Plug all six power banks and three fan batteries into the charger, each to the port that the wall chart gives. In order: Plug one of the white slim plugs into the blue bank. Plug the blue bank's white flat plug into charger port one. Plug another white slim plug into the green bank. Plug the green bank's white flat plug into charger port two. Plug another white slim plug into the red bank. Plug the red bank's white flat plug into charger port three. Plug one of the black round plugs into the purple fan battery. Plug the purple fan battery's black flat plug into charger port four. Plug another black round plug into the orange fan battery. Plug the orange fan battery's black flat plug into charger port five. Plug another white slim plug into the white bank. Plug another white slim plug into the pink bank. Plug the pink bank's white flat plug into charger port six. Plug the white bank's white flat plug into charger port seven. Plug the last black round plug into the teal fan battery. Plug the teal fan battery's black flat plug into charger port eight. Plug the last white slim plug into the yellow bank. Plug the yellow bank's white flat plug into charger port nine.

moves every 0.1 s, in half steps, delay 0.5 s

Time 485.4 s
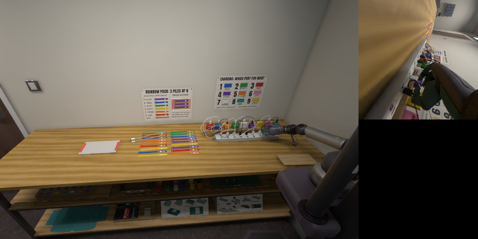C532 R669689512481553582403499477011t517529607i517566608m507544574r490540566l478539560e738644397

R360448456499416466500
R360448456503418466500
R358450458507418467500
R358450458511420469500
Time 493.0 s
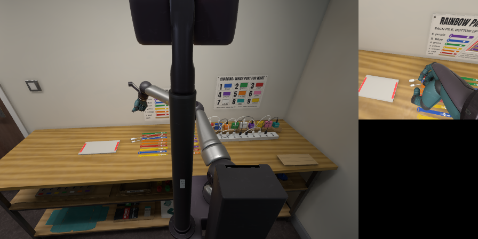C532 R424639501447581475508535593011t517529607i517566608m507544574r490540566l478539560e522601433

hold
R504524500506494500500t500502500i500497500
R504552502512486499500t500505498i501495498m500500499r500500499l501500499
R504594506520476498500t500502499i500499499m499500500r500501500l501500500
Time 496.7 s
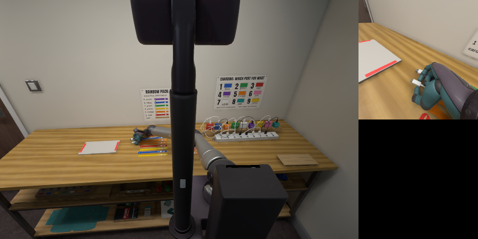C532 R415708500454587481453494588007t518531606i518563608m507544574r490540566l478539560e522645434

hold
Rt500505500i501495500
R502496498
R502492498i501495500
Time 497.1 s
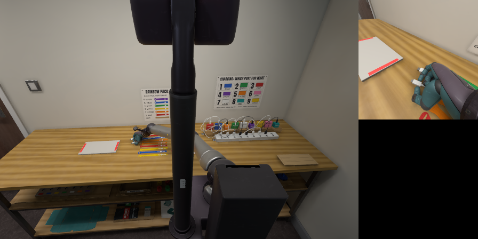C532 R415708499456586475451500587007t518531606i518563608m507544574r490540566l478539560e519645433

Rt500498500i500499500
Rt501504497i501493496m500500498r500500498l501500498
Rt501511493i502488492m500500497r500500497
Rt501508496i501493496m500500497l501500497
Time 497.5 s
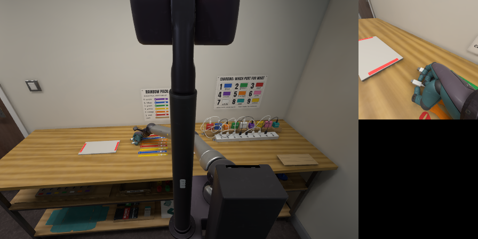C532 R415708499456587475451500587006t518532606i518562608m507544574r490540566l478539560e519645433

Rt501508496i502492496m500500497r500500497
R502496498m500500497r500500497l501500497
R502492498m500500497r500500497
R502490498m500500497r500500497l500500498
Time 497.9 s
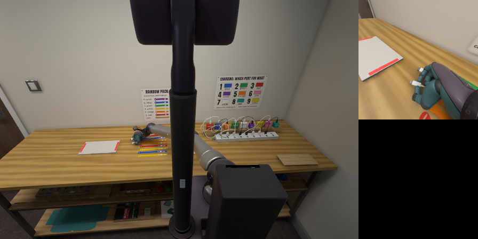C532 R415708499457587475451500587003t518534606i519559608m507544574r490540566l478539560e519644433

R502482498t500508497m500500497r500500497l500500498
R502478498
R502480498m500500497r500501497l500501498
hold
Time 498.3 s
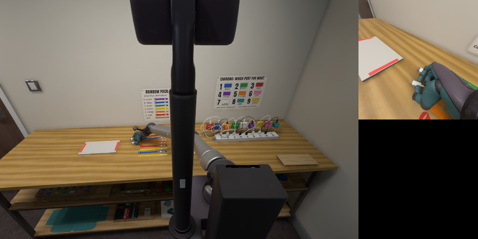C532 R415708499457587475451500587002t518535606i519559608m507544570r490540562l479539556e519644433

hold
Rm500501498r500501499l500501499
hold
hold
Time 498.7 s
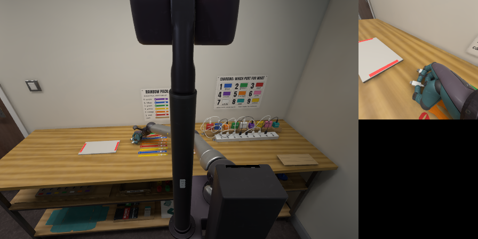C532 R415706499456587476451500587001t518535606i519559608m507544566r490540559l479540554e520643433

Rt501507496r499501499l500501499
hold
R502496496
hold
hold
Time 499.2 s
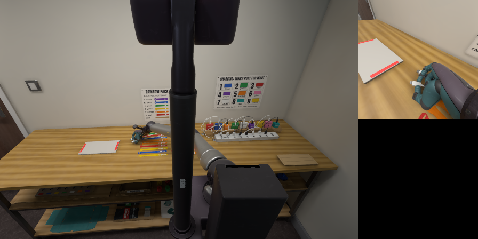C532 R415705499457587476451500587002t518535606i519559608m507545562r490542557l478541551e520643434

hold
R502506498
R502512498
R502516498
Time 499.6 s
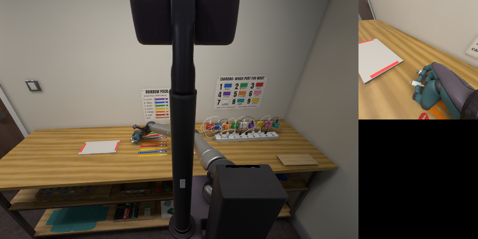C532 R415704499457587475451500587002t518535606i519559608m507545562r490542556l478542551e520643434

R502514498
hold
hold
hold
hold
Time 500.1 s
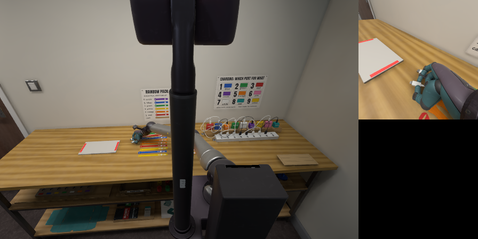C532 R415706499457587476451500587002t518535606i519559608m507545562r490542556l478542551e520643434

R502498498t501506498i500494497r500501500
R502500498t500502499i500498499r500501500
Rt500499500i500501500r500499500
Rt500496501i500503500r500499500
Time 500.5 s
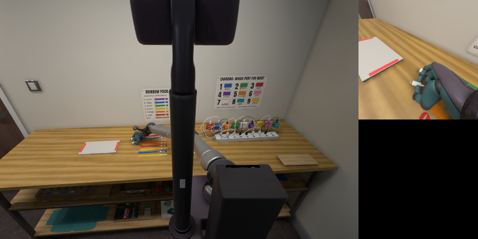C532 R415707499457587475451500587002t518535606i519559608m507545562r490542556l478542551e519644433

Ri500503500
Rt500498500
Ri500502500m500499505r500499504l500499501
Ri499501500m500499506l501498505
Rt500505500i500495500m500499511r500499510l501497509
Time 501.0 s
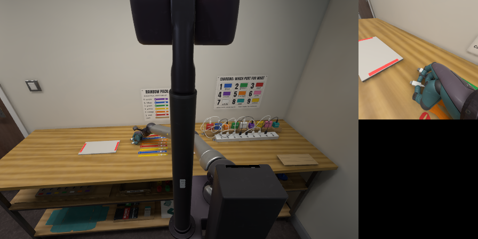C532 R415708499457587475451500587003t518534606i519559608m507545562r490543556l478542551e519644433

R502494498i500495500
Ri500495500r500500505
Rt500498500i500499499
Rt501505496i501493495m500500499r500500498l500500499
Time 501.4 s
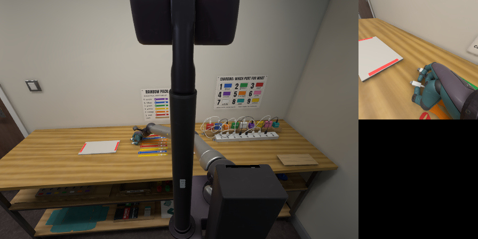C532 R414708499457587475451500587007t518531606i519562608m507545563r490541557l478542551e519645433

Rt502513492i503487491m500500497r500500497l501500497
R502496498t502518489i503484489
R502492498m500500497r500500497l501501497
R502490498t501515492i503486492m500500497r500500497
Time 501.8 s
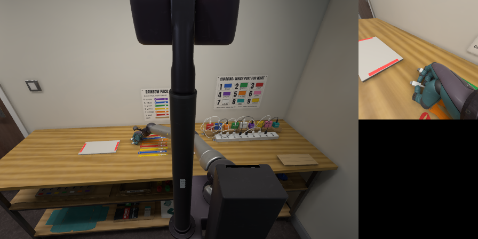C532 R414707499456587475451500587002t518535607i518559609m507543574r490540566l479539560e519644433

R504482496t500510495i501490495m500500497l501500498
R504478496t500508496i501491496m500500497r500500497l500500498
Rm500500497l500500498
R502486498m500500497r500501497l500500498
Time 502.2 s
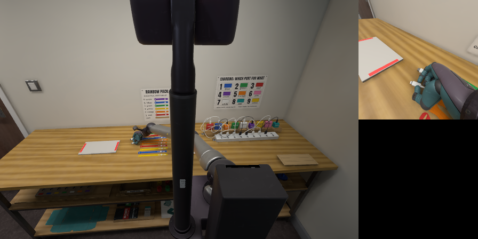C532 R414707499457587476451500587002t518534606i519558607m507544572r490540564l479539557e519644433

Rm500500497r500501497l500501498
hold
Rm500501498r500501498l500501499
hold
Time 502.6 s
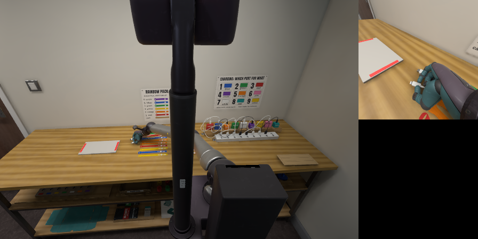C532 R415706499456587476451500587001t518534606i519558608m507544568r490540560l479539555e520643434

R504492498
R512464501500502500500r499502499l500501499
R524426504502504502500
R545378512504510502500
